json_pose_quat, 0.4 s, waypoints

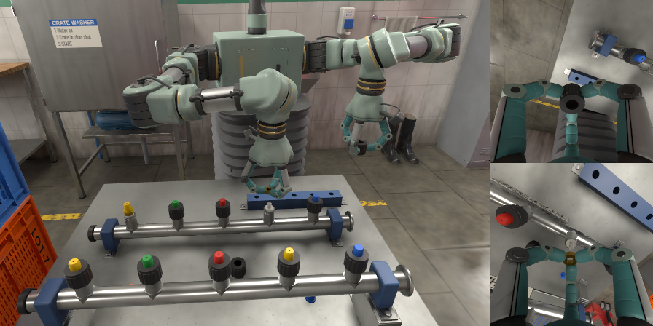R 513 -87 137, 0 0 -100, 16 99 0, 15, tips 0 -18 131, 13 7 131, -12 7 131. L 462 158 194, 0 0 -100, 67 -74 0, 29, tips 0 23 131, 19 -10 131, -20 -10 131. Base. Camera 1083 -261 549, -86 17 -49, 21 98 -1
{"right": {"position": [0.513, -0.087, 0.137], "rotation": [0.001, 0.082, 0.997, 0.000], "gripper": 0.015, "thumb": [0.000, -0.018, 0.131], "index": [0.013, 0.007, 0.131], "middle": [-0.012, 0.007, 0.131]}, "left": {"position": [0.462, 0.158, 0.194], "rotation": [0.000, 0.933, 0.359, -0.001], "gripper": 0.029, "thumb": [0.000, 0.023, 0.131], "index": [0.019, -0.010, 0.131], "middle": [-0.020, -0.010, 0.131]}, "base": [0.000, 0.000, 0.000]}

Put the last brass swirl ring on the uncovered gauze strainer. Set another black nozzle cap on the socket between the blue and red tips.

{"right": {"position": [0.514, -0.085, 0.107], "gripper": 0.000, "thumb": [0.000, -0.012, 0.127], "index": [0.004, 0.002, 0.124], "middle": [-0.004, 0.002, 0.126]}, "left": {"position": [0.461, 0.158, 0.194], "gripper": 0.014, "thumb": [0.000, 0.017, 0.128], "index": [0.011, -0.004, 0.126], "middle": [-0.012, -0.005, 0.126]}}
